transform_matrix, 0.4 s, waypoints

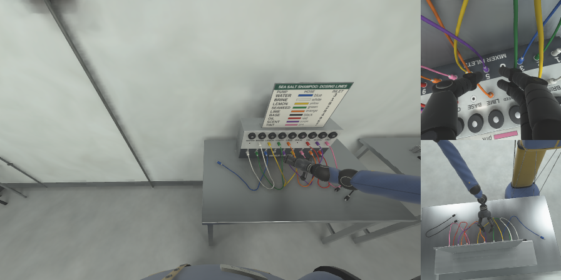R 729 -565 993, 80 3 -60, 16 95 26, 30, tips 0 -28 177, 15 25 178, -15 25 178. Base. Camera 136 -13 1745, 73 -1 -68, -1 -100 -1
matrix: -0.584 0.157 0.796 0.729 0.299 0.954 0.032 -0.565 -0.754 0.256 -0.604 0.993; gripper: 0.030; thumb: 0.000 -0.028 0.177; index: 0.015 0.025 0.178; middle: -0.015 0.025 0.178
base: 0.000 0.000 0.000

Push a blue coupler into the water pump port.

matrix: -0.620 0.022 0.784 0.711 0.220 0.964 0.147 -0.495 -0.753 0.264 -0.603 1.063; gripper: 0.029; thumb: 0.000 -0.026 0.177; index: 0.015 0.026 0.178
base: 0.000 0.000 -0.001
